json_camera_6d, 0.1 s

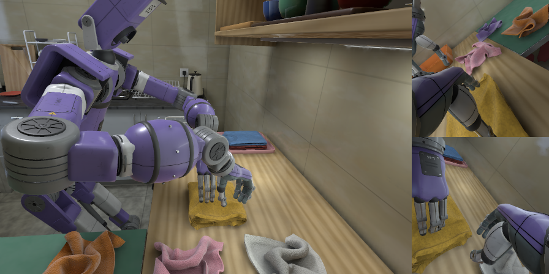R 69 170 656, -4 92 38, 78 -21 59, 35, tips 15 22 124, 21 72 125, 4 72 125, -12 72 121. L -13 174 804, -4 93 37, -7 -37 92, 96, tips 15 12 123, 21 -105 125, 4 -106 125, -13 -107 122. Base. Camera 528, 4 -92 -38
{"right": {"position": [0.069, 0.170, 0.656], "rotation": [-0.624, -0.319, 0.713, 0.780, -0.212, 0.588], "gripper": 0.035, "thumb": [0.015, 0.022, 0.124], "index": [0.021, 0.072, 0.125], "middle": [0.004, 0.072, 0.125], "ring": [-0.012, 0.072, 0.121]}, "left": {"position": [-0.013, 0.174, 0.804], "rotation": [-0.997, -0.007, -0.079, -0.070, -0.375, 0.925], "gripper": 0.096, "thumb": [0.015, 0.012, 0.123], "index": [0.021, -0.105, 0.125], "middle": [0.004, -0.106, 0.125], "ring": [-0.013, -0.107, 0.122]}, "base": [0.000, 0.000, 0.000]}

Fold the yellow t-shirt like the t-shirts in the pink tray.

{"right": {"position": [0.065, 0.169, 0.655], "rotation": [-0.583, -0.329, 0.743, 0.812, -0.195, 0.550], "gripper": 0.035, "thumb": [0.015, 0.022, 0.125], "index": [0.021, 0.072, 0.125], "middle": [0.004, 0.072, 0.126], "ring": [-0.012, 0.072, 0.121]}, "left": {"position": [-0.013, 0.182, 0.807], "rotation": [-0.997, -0.005, -0.079, -0.071, -0.376, 0.924], "gripper": 0.096, "thumb": [0.015, 0.012, 0.123], "index": [0.021, -0.106, 0.125], "middle": [0.004, -0.105, 0.125], "ring": [-0.013, -0.107, 0.122]}, "base": [0.000, 0.000, 0.000]}
